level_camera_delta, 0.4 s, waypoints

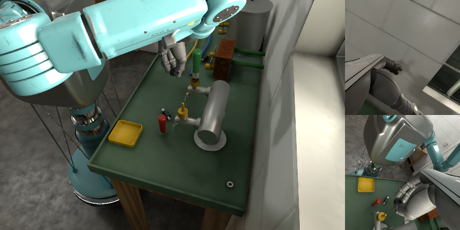R -2 330 447, 1 100 0, -51 0 86, 11, tips 14 33 124, 24 59 125, 5 60 125. L 61 153 741, 33 35 -88, -94 1 -35, 96, tips 15 12 123, 21 -106 124, 4 -106 125. Base. Camera 704, -1 74 68, 100 2 0

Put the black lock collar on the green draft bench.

R487581480500571501489t501514495i499493498m500491496 L500500500
